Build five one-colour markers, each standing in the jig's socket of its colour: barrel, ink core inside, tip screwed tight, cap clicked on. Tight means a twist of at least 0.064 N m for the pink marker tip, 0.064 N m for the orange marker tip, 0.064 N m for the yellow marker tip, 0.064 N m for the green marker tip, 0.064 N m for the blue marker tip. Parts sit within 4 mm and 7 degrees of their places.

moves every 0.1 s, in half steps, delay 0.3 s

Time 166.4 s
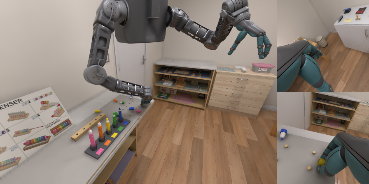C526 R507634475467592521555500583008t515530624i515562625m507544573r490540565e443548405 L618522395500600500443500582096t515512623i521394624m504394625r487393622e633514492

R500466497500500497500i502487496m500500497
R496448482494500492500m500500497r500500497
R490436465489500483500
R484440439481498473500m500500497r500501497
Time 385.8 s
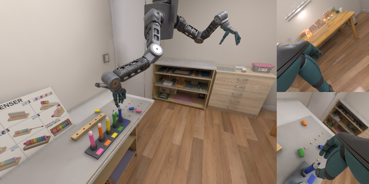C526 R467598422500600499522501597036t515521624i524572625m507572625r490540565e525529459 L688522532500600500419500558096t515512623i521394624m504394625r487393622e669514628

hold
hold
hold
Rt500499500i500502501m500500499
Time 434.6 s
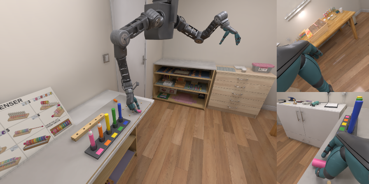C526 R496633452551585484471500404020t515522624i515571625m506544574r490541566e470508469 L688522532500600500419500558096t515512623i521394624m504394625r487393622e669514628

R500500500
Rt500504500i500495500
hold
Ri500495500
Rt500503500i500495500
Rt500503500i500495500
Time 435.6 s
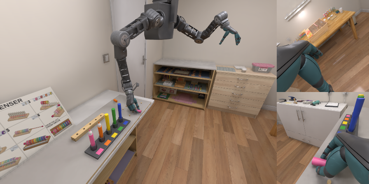C526 R495634452551585484471500404010t516528624i515563626m506544574r490541566e470508470 L688522531500600500419500558096t515512623i521394624m504394625r487393622e669514628

Rt502521493i504478491m500500497r500500497
R500498500t503530487i505471486
R500484500t503529488i505473487m500500497r500500497
R498466496501500502500t503529488i505472486m500500497r500500497
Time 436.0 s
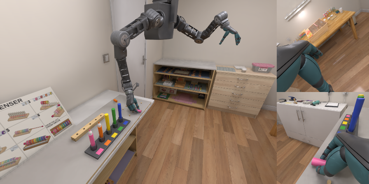C526 R495634452551585484471500404008t515529624i516560625m506544574r490541565e470508470 L688522531500600500419500558096t515512623i521394624m504394625r487393622e669514628

R492440488501496506500m500500497
R487422477503490512500m500500497r500500497
R477408462505484520500
R474402450506480526500t504529488m500500497r500501497
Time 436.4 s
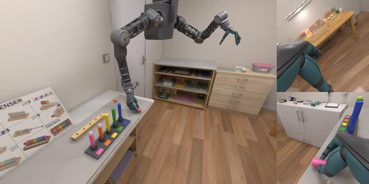C526 R495629452550585485471500404006t515531624i516559625m506544570r490541561e471502466 L688522532500600500419500558096t515512623i521394624m504394625r487393622e669514628

R470402441506476531500
R466410439506474535500
R464420433503472539500m500500497r500501498
R463430431501472539500
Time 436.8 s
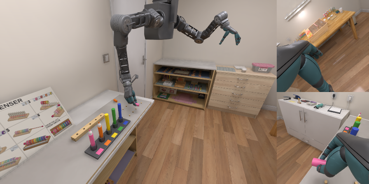C526 R490611444537592493482500402006t515531624i516559625m506544566r490541558e480478453 L688522531500600500419500558096t515512623i521394624m504394625r487393622e669514628

R461442428499470540500e564436481
R458454427498468543500
R457468425495468545500
R457478423491468546500
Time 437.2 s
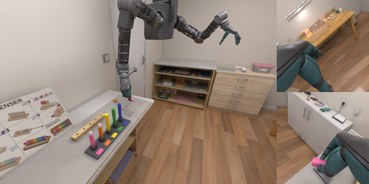C526 R482595430512599500502499400006t515531624i516559625m506544563r490542556e493460447 L688522531500600500419500558096t515512623i521394624m504394625r487393622e669514628

R457490423488466545500
R454496422486466544500
R453500425483468544500
R453502425480468543500
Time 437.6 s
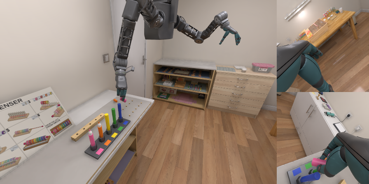C526 R472589415481598495526500403006t515531624i516559625m507544563r490543556e501457445 L688522532500600500419500558096t515512623i521394624m504394625r487393622e669514628

R450502424480468541500t505529488i505472487m500501499r500501500
R448502423476468538500e456542510
R446500419474468534500e429544523
R444500420475470532500e418548533
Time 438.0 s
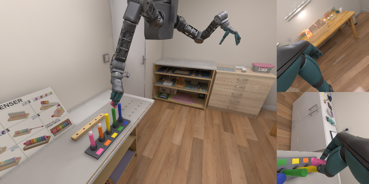C526 R461588398456586476548500412006t515531624i516559625m507544563r490543556e500465444 L688522531500600500419500558096t515512623i521394624m504394625r487393622e669514628

R448500423476474529500e422558537
R451504430478476524500e430564538
R459512442482480518500
R469520455486486513500
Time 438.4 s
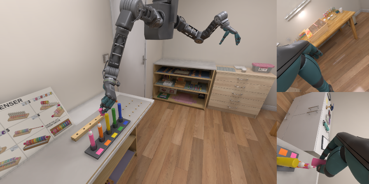C526 R450587380445568452566500425006t515531624i517559625m507545562r490543556e485474450 L688522531500600500419500558096t515512623i521394624m504394625r487393622e669514628

R482524471490490507500
R490526485494494505500
R496518495
Rt506529488
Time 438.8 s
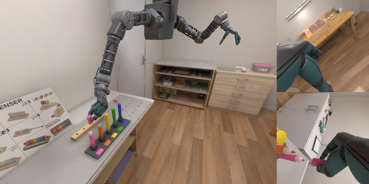C526 R442590369444555438574501433006t515531624i517559625m507545562r490543556e476489457 L688522532500600500419500558096t515512623i521394624m504394625r487393622e669514628

hold
hold
hold
hold
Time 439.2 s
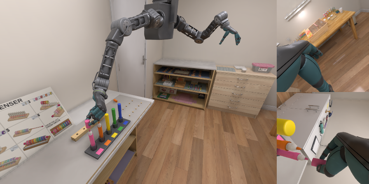C526 R441592368444552436576500434006t516531624i517559625m507545562r490543556e475493459 L688522531500600500419500558096t515512623i521394624m504394625r487393622e669514628

R501512497504500498500
R500524496508500498500
R501538497
R501542497504500500500
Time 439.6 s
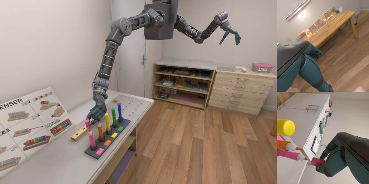C526 R441593368444553436576500435007t518531624i517559625m507545562r490543556e475493459 L688522531500600500419500558096t515512623i521394624m504394625r487393622e669514628

R501542502
R500532500
R500518500
R500508500
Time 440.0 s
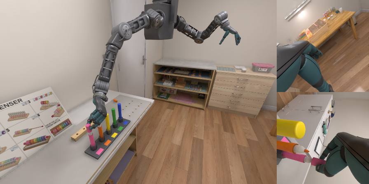C526 R441601367444556438575503434007t518531624i517559625m507545562r490543556e475503463 L688522532500600500419500558096t515512623i521394624m504394625r487393622e669514628

hold
hold
R501502502500502500500t503523492i503479491
R501502502500504500500t501508498i501492498
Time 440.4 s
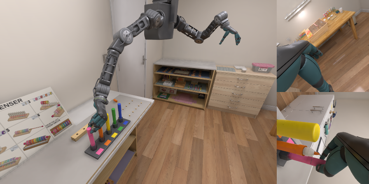C526 R441603367444556438576503435006t517531624i517559625m507545562r490543556e476507464 L688522531500600500419500558096t515512623i521394624m504394625r487393622e669514628

R501504502500504500500t500499500i499501500
R500504504502504499500t500497500i496503500
R499492503t501495500i499505500
R498478501t500495500i498507499m500499505r500498504
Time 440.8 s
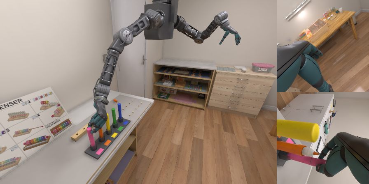C526 R441603367443555439574503433008t517530624i520560626m507545562r490543556e476507464 L688522531500600500419500558096t515512623i521394624m504394625r487393622e669514628

R495464503t499497500m500498507r500497506
R491462509500498500500t498499500i498503500m500499508r500497507
R481476516m500500506r500499506
R475500523500496500500t499501500m500500502r500500504
